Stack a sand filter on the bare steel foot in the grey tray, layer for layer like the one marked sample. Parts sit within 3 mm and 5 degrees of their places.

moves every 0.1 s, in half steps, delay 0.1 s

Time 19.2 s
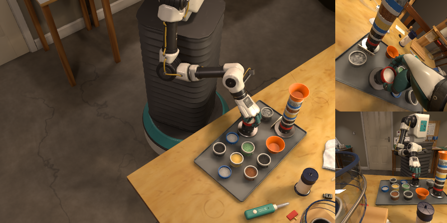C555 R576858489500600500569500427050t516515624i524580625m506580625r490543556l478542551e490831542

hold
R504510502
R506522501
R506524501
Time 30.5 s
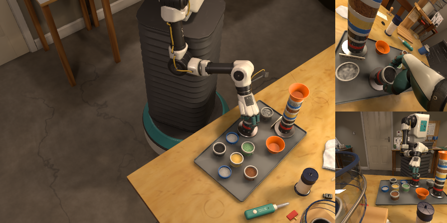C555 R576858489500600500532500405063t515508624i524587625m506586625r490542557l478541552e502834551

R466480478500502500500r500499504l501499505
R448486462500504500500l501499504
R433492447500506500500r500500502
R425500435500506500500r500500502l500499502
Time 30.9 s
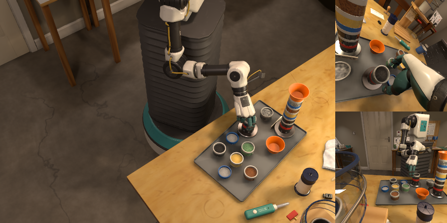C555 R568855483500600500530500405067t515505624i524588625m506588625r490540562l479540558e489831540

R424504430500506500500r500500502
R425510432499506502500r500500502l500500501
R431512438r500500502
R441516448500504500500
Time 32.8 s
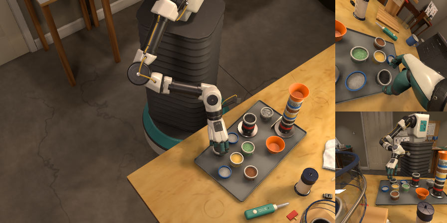C555 R542862460500600500524500403067t515505624i524588625m506588625r490540565l478539559e461806513

R501504503
R501512503
R501524503
R499532502
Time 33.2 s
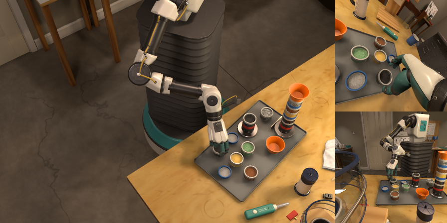C555 R542864460500600500524500403067t515505624i524588625m506588625r490540565l478539559e462808516

R499532502
R501524503
R501516503
R501510503
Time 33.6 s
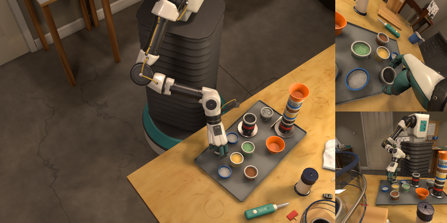C555 R542870460500600500524500403067t515505624i524588625m506588625r490540565l478539559e463813520

hold
hold
hold
Rt500507500i500494500m500494500
Rt500513500i500488500m500488500
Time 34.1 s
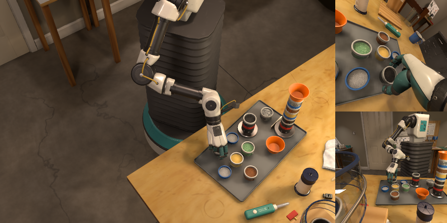C555 R542871461500600500524500403064t515507624i524586625m506586625r490540565l478539559e464813521

Rt500502500i500499500m500499500
Rt500505500i500498500m500498500
Rt501510499i499496500m500496499r500501498l501500497
Rt501515498i499492499m500492498r500500497
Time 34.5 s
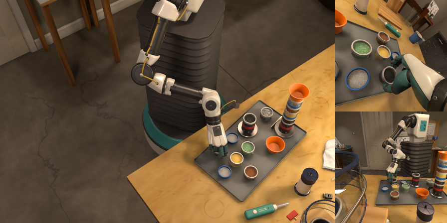C555 R542871461500600500524500403051t515515624i524581625m506581625r490540564l479539558e464813521

Rm500493499r500500497
Rt501514498i500492499m500492499r500500497l501500498
Rr500500497l501501498
R502492501l500500498
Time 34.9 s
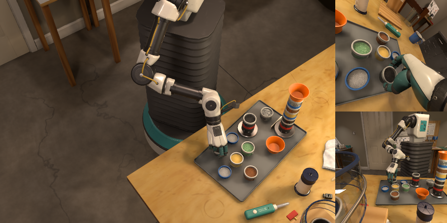C555 R542871461500600500524500403050t515515624i524580625m506580625r490540561l479540555e464813521

R504486502t500514498r500500497l500500498
R508474506
R512462513r500501497l500501498
R523446521
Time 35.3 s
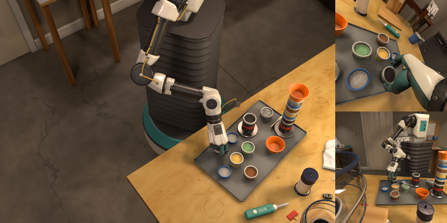C555 R543867461500600500524500403050t515515624i524580625m506580625r490540558l479540553e463812519

R535434529
R547426540t501514498r499501499l500501499
R554426548
R562428554
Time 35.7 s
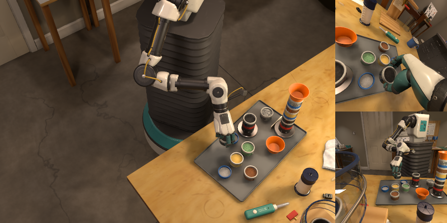C555 R552853468500600500524500403050t515515624i524580625m506580625r490541557l478541551e470816520

R567434557r500502499l500501499
R571448559
R573460560
R566476556
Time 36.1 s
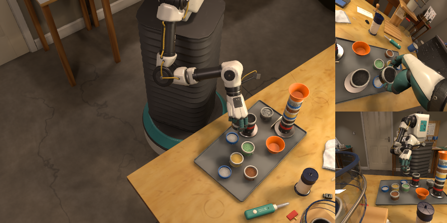C555 R565843480500600500524500403050t515515624i524580625m506580625r490543556l478542551e493829534

R558488550
R543500538
R533504528
R520506517
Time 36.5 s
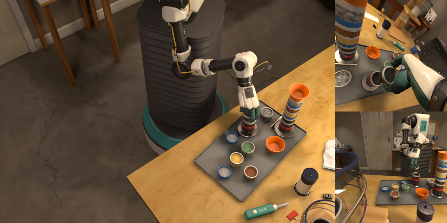C555 R575842488500600500524500403050t515515624i524580625m506580625r490543556l478542551e508832547

R512504511
hold
R502498505
hold
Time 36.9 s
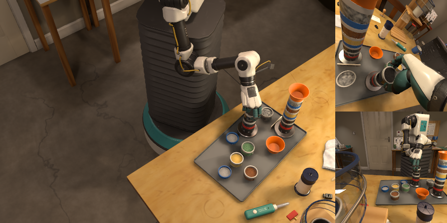C555 R576843489500600500524500403050t515515624i524580625m506580625r490543556l478542551e510832549

hold
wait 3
R497496501t502514498i498493499
hold
hold
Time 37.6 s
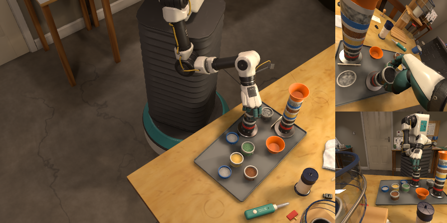C555 R576843489500600500524500403050t515515624i524580625m506580625r490543556l478542551e510832549

hold
R500504504
R499512506
R499516506
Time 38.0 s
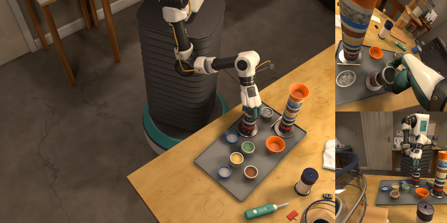C555 R576845489500600500524500403050t516515624i523580625m506580625r490543556l478542551e509833550

R500514504
R500512504
R499512502
R499510502
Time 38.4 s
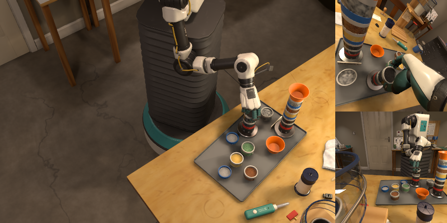C555 R576848490500600500524500403050t516515624i523580625m506580625r490543556l478542551e508833551

R500506500
R501504503t500514498
R502502501
hold
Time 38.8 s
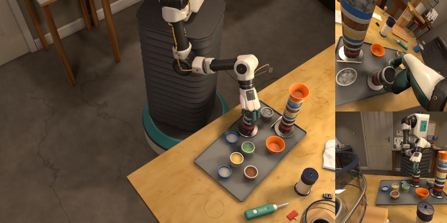C555 R576850489500600500524500403050t515515624i523580625m506580625r490543556l478542551e507833552

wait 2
Rt500507499i500496500m500496499
R501500503t500501500i500500501m500499500
Rt500498500i500502500m500502500
Rt500496500i500504500m500505500
R497494501t500492500i500508499m500508500r500499502l500499501
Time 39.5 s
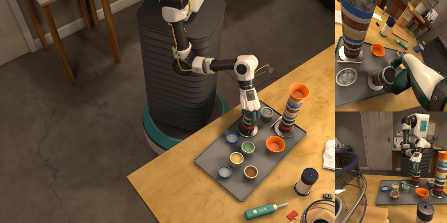C555 R576850489500600500524500403053t515513624i523581625m506581625r490543556l478542551e507833552

R496488500498502499500i500506500r500497503l501497503
R486486497t500496500m500503500r500499505l500498504
R474492493500504500500r500499503l501499506
R456504484500506500500r500501505
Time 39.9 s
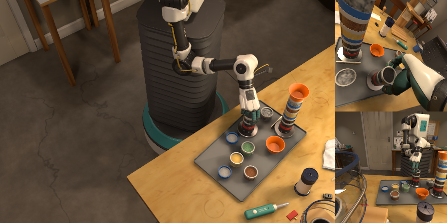C555 R574849489500600500523499403067t515506624i523588625m506588625r490541560l478540554e505833550

R444516474500508500500r500499505l501500504
R441528465500508500500
R447536459500508500500r500500502
R457538460500506500500r500500501
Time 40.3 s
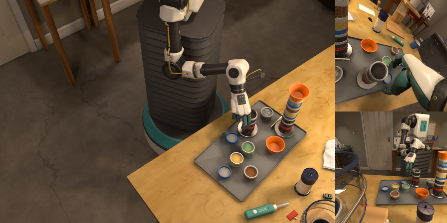C555 R564853483500600500518500402067t515506624i523588625m506588625r490540565l479540559e490831541

R470536467500504500500
R482530477
R490522488
R496512495l500499501
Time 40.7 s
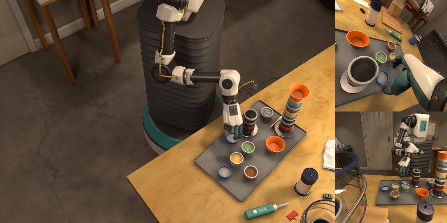C555 R558861476500600500515500401067t515506624i523588625m506588625r490540566l479540559e483829537

R498506499
hold
hold
hold
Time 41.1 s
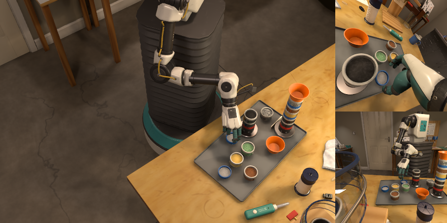C555 R558862476500600500515500401067t515506624i523588625m506588625r490540566l479539560e483828537

R501506503
R501518503
R501532503
R501540503
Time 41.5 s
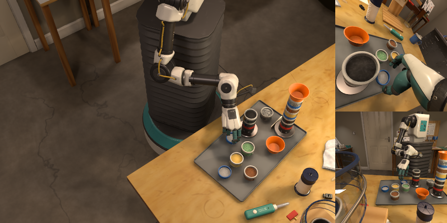C555 R558866476500600500515500401067t515506624i523588625m506588625r490540566l479539560e483829538

R499542502
R499536502
R501524503
R501514503
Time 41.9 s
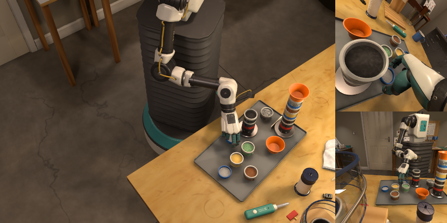C555 R558874476500600500515500401067t515506624i523588625m506588625r490540566l479539560e483830541

hold
hold
hold
Rt500513500i500488500m500488500
hold
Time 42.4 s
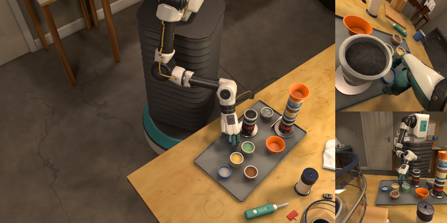C555 R558874476500600500515500401061t515508624i523585625m506585625r490540566l479539560e483830541

Rt500502500i501500500m501500500
Rt500504500i500500499m500501500r500500499l500501499
Rt501510499i499496500m500497499r500500497l501500497
Rt501515498i499492499m500492498l501500497
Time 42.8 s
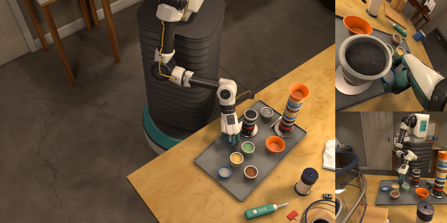C555 R558874476500600500515500401051t515515624i524581625m506581625r490540565l479539559e483830541

R502496501r500500497l501501497
R502490501t501514498i500491499m500492499r500500497l501500497
R501478503l500500498
R503462504m500493499r500500497l500500498
